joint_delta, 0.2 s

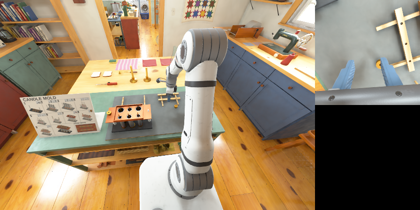R joints 2 27 108 1 45 -77, 561 -17 161, 0 1 -100, 96 -28 0, 46. Torso joints 511. Base. Head -7 49. Camera 1 140 739, 65 -8 -75, -12 -99 0

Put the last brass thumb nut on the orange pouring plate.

R547534483492481302500 B500500500 E501500
